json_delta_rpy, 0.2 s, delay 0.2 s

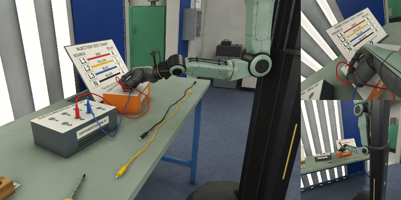R 599 -67 116, 83 24 -50, 26 -96 -3, 0, tips 23 44 128, 25 68 130, 8 54 76, -13 52 68. Base. Camera 584 905 400, -11 -93 -34, -99 12 0

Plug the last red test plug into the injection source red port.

{"arm": {"position": {"x": -6.9, "y": -1.2, "z": -0.2}, "rotation": {"roll": -1.4, "pitch": 4.4, "yaw": 0.2}, "thumb": {"thumb_x": 0.1, "thumb_y": 1.0, "thumb_z": -0.6}, "index": {"index_x": 0.8, "index_y": -1.6, "index_z": -0.3}}}
